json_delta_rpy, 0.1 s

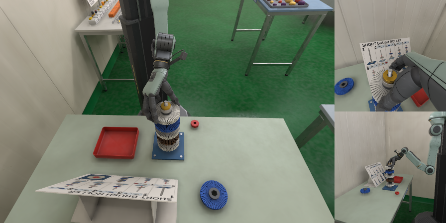R 488 -261 274, 50 6 -87, 11 -99 0, 102, tips 19 -4 150, 31 117 151, 8 117 150, -13 49 73. Base. Camera 867 -500 783, -55 36 -75, 58 81 -4

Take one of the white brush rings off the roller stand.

{"arm": {"position": {"x": -0.1, "y": 0.7, "z": 14.4}, "grip": 0.75, "ring": {"ring_x": 0.0, "ring_y": 0.0, "ring_z": -1.0}}}
